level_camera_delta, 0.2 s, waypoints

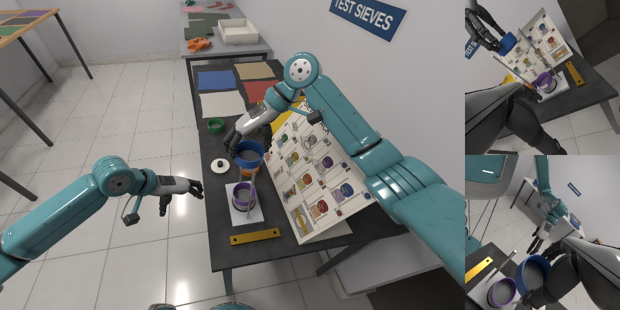R 45 382 358, 0 100 -1, -98 0 -18, 73, tips 15 3 125, 22 91 125, 4 91 125. L -149 530 284, 0 100 0, -86 0 -50, 96, tips 15 12 123, 21 -106 124, 4 -106 125. Base. Head 0 48. Camera 1448, 0 74 67, 100 0 0

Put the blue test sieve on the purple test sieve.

R497538500500500500485t501522500i499487500m500493499 L500500500t500500500i500500500m500500500 B500500500
